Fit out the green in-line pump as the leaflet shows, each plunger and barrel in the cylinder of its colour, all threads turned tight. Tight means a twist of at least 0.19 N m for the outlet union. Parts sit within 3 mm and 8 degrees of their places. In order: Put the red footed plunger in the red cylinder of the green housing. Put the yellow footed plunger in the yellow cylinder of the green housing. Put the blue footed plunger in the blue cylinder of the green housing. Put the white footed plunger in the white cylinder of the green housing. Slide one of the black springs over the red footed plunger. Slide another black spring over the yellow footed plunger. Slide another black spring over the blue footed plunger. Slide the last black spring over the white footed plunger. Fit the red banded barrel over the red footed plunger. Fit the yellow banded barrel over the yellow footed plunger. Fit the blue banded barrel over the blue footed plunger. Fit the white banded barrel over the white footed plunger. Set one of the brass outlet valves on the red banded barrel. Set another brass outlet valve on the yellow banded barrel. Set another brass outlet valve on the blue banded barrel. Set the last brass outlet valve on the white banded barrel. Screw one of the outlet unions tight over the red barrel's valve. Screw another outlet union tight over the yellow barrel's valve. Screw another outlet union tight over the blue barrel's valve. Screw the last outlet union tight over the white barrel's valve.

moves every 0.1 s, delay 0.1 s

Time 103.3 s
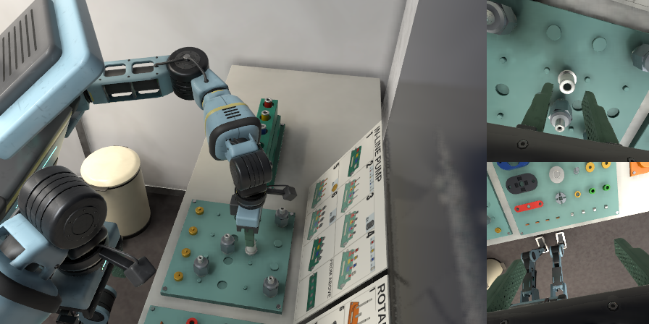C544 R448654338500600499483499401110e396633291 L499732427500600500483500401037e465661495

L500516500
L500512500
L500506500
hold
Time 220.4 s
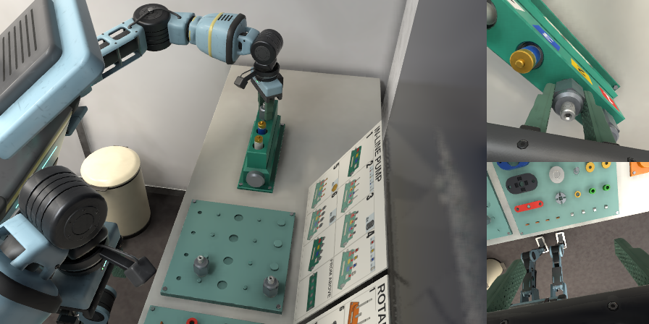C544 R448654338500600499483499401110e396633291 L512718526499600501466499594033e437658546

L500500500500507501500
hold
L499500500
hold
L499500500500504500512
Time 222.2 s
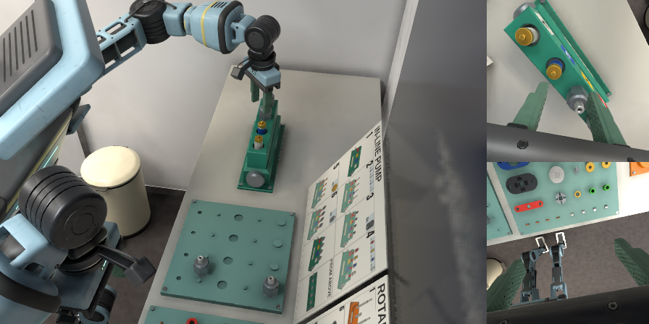C544 R448654338500600499483499401110e396633291 L507704514498600501445498583048e437652545

L481508450500459500500e507494492
L482508450500459500500
L482509451500459500500
L482511452500459500500
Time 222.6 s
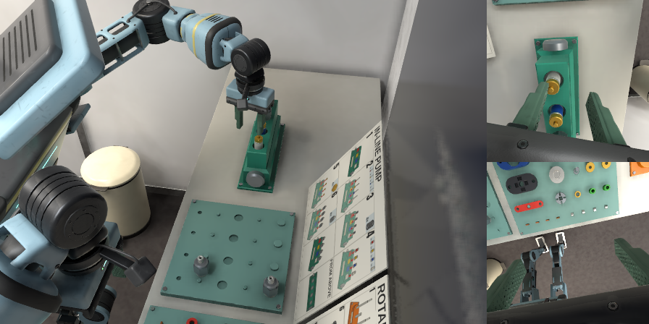C544 R448654338500600499483499401110e396633291 L499707493498600501408498538048e440650542

L482512452500459500500e515494481
L482513452500459500500
L482513452500459500500
L483513452500459500500
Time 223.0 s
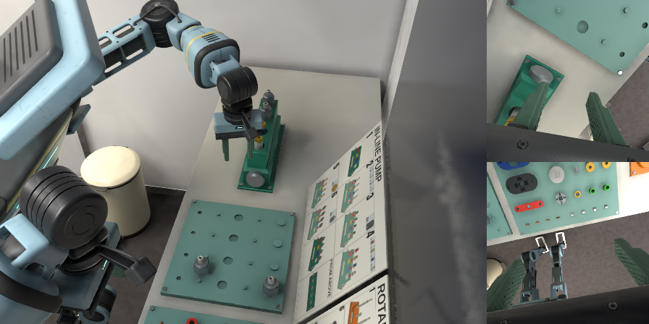C544 R448654338500600499483499401110e397633291 L491712472499600501402499479048e447649534

L483513452500459500500e519496468
L483513452500459500500e518494465
L482513452500459500500
L482514452500459500500
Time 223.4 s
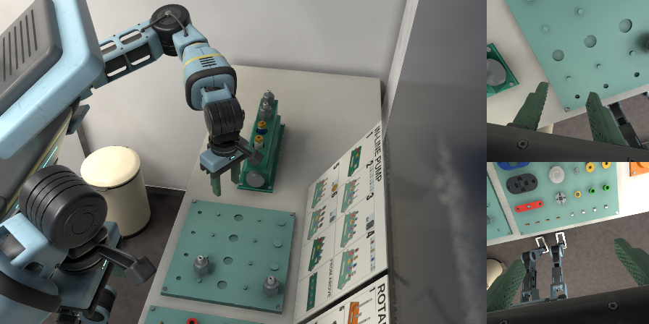C544 R448654338500600499483499401110e396633291 L484718451498600501432500427048e455647520

L483513452500459500500
L483513452500460500500e512498457
L483513453500461499500
L484511457500463499500
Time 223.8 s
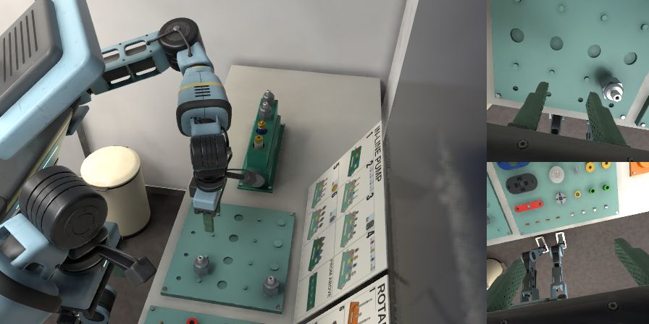C544 R448654338500600499483499401110e397633291 L476724430498600501485501401048e462647502

L487509466500470500500
L491507475500478500500
L495504486500488500500
hold
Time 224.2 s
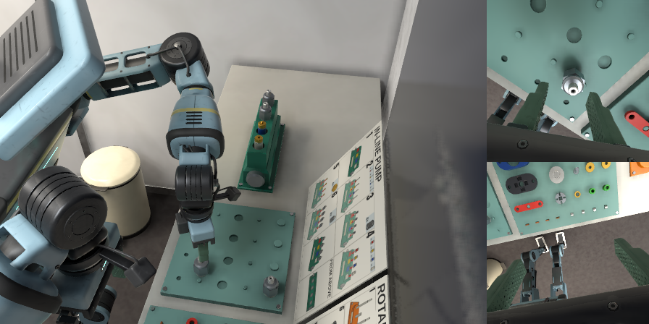C544 R448654338500600499483499401110e397633291 L470728414498600501530502405048e464648487

hold
hold
L501511500499500499500
L501521500499500498500e502509498
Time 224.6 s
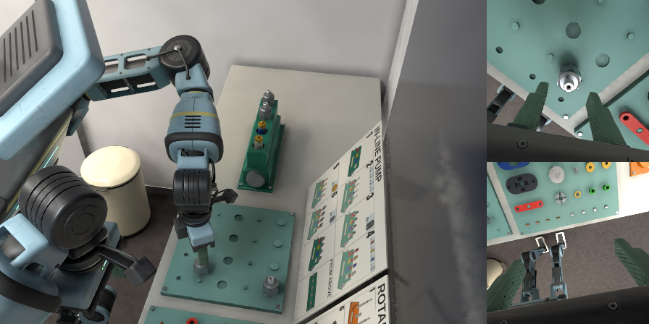C544 R448654338500600499483499401110e397633291 L469728413498600501533502406048e464648486

L500527500e502511496
L501526500499500499500e502512496
L501521500499500499500
L500517501
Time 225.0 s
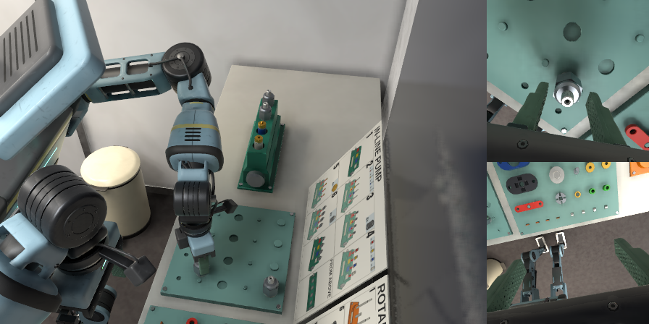C544 R448654338500600499483499401110e396633291 L470738413500600500533500406048e465652485

L501507500
L500502500
hold
L500500500500500500460
L500500500500500500460
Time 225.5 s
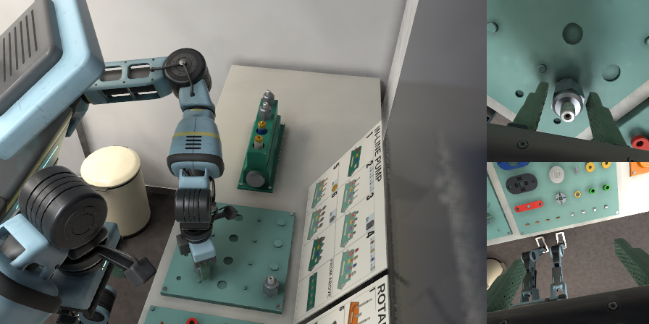C544 R448654338500600499483499401110e396633291 L470742413500600500533500406048e465655484

L500500500500500500460
L500500500500500500467
hold
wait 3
L500493500
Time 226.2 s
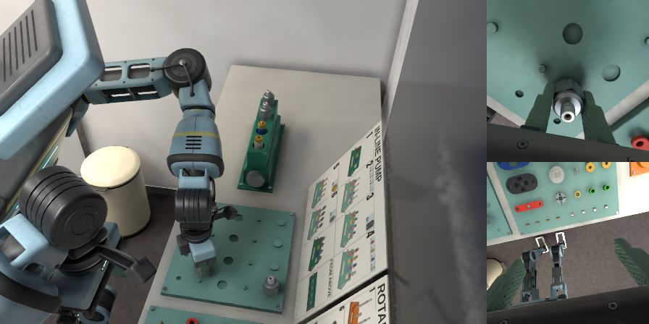C544 R448654338500600499483499401110e396633291 L470743413500600500533500406033e465655484

L500485502
L504478511500497500500
L508474522500493500500
L513475533500489500500e495483533
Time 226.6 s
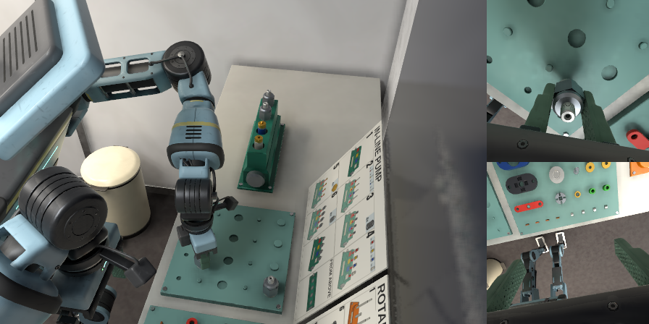C544 R448654338500600499483499401110e396633291 L471736416500600500536500407033e465652487

L516478540500487500500e491484539
L517480544500486500500e489487541
L517480544500486501500e487490542
L517479544500486501500e486492538
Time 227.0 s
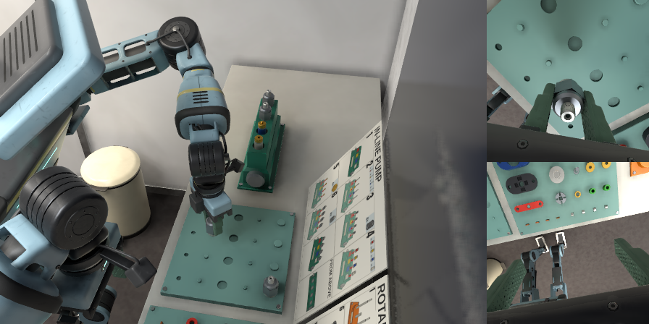C544 R448654338500600499483499401110e396633291 L478726434500600500553500415033e461646503

L517480544500486500500e484494538
L517481545500486500500e483495535
L518480544500486500500e482494532
L518479544500486500500
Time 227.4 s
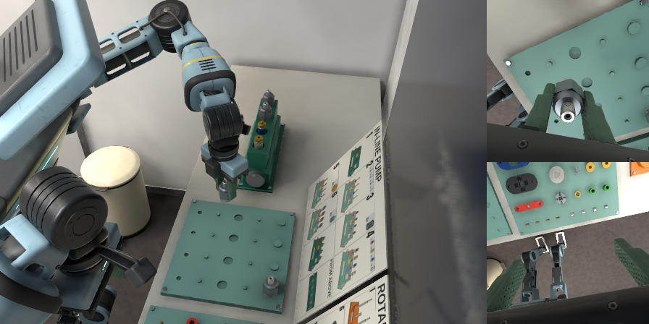C544 R448654338500600499483499401110e396633291 L486718453500600499570500429033e454643520

L517480544500486500500
L517480544500486500500
L517480544500486500500
L518482544501486500500e486499517
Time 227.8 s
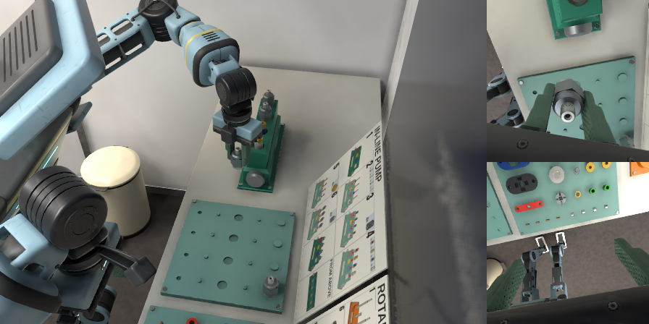C544 R448654338500600499483499401110e396633291 L493709472500600499584500445033e446643532

L518484545501486500500e487497514
L519489546500486500500e488499513
L519494547500486500500
L518499545500487500500
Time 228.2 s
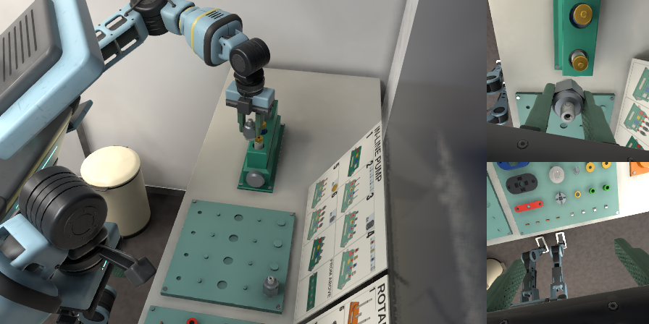C544 R448654338500600499483499401110e396633291 L501704492500600500593500464033e440642539

L517501541500488500500
L513502533500490500500
L509501524501493500500
L505500512
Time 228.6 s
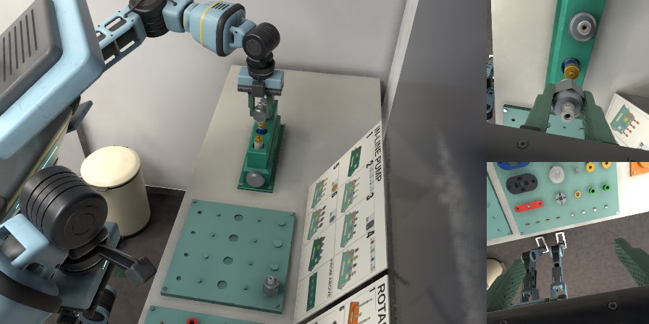C544 R448654338500600499483499401110e396633291 L508704509500600499598500480033e438645543

L502499503500499499500
hold
L500499500500500500500
hold
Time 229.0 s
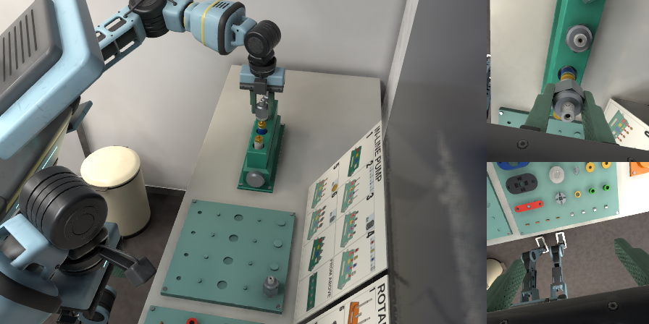C544 R448654338500600499483499401110e396633291 L509704511500600500598500482033e438646543

L500501500
L500508500
L500514500501500500500e502502499
L500514500e503501498
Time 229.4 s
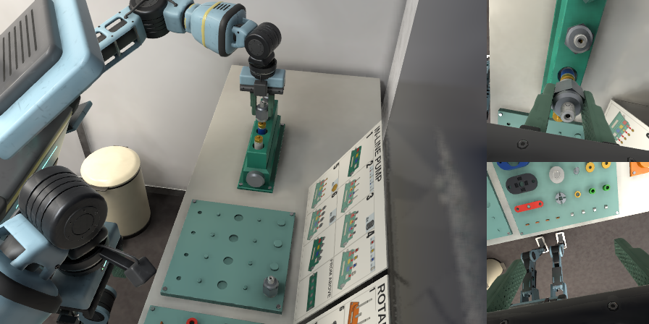C544 R448654338500600499483499401110e396633291 L509707511500600500598500482033e438646543

L500510500501500500500
L500513500
L500516500501500500500
L500516500
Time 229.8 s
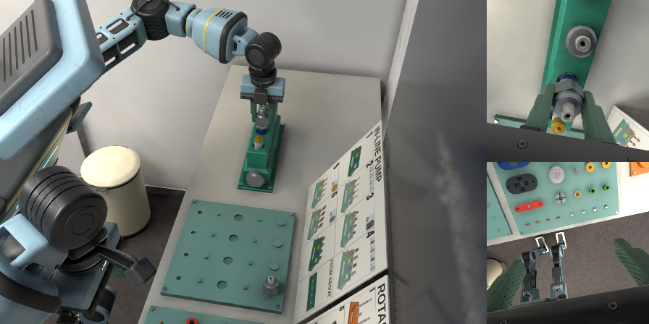C544 R448654338500600499483499401110e396633291 L509713511500600502598501482033e439648542

L500513500
L500506500
L500502500
hold
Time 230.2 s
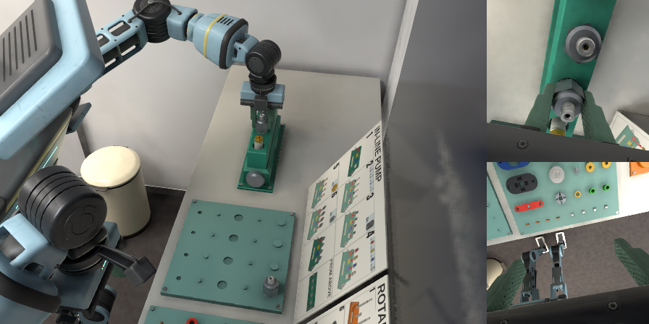C544 R448654338500600499483499401110e396633291 L509717511500600502598501482033e439649542

hold
L500502500500515500500
L500502500500531501500e500501500
L500502500500544501500
L500502500500552501500e502501499
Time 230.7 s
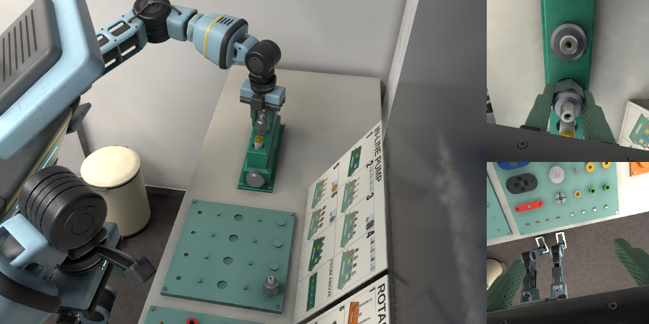C544 R448654338500600499483499401110e396633291 L509717511500600502589501454033e439650543

L500502500500556501500
L500502500501556501500
L500502500501556501500e500502500
L499501501501557502500
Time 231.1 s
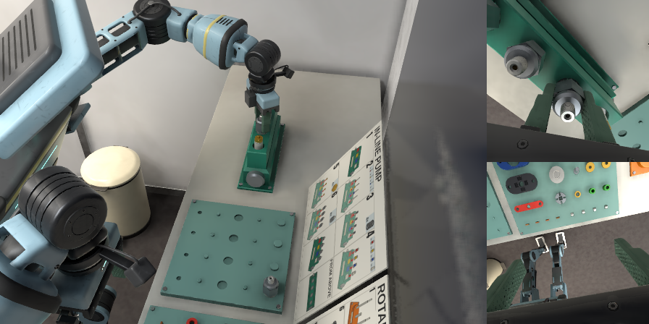C544 R448654338500600499483499401110e396633291 L509717511500600501527501404033e439651543

L499501501502557502500
L499501501502556501500e503501498
L500501501502556501500
L500501501502556501500
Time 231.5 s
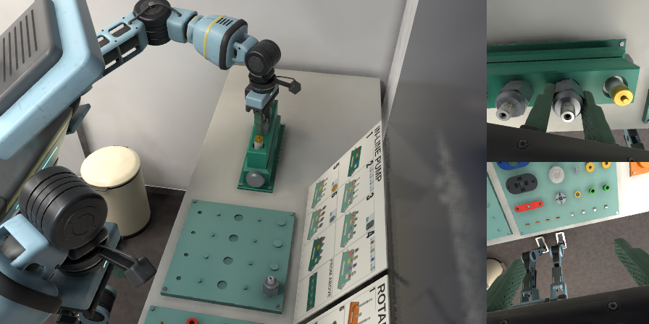C544 R448654338500600499483499401110e396633291 L509717510500600500446500416033e439652543

L500501502502556501500e501501499
L500501502502556501500
L500501502502556500500e501499499
L500501502502556500500
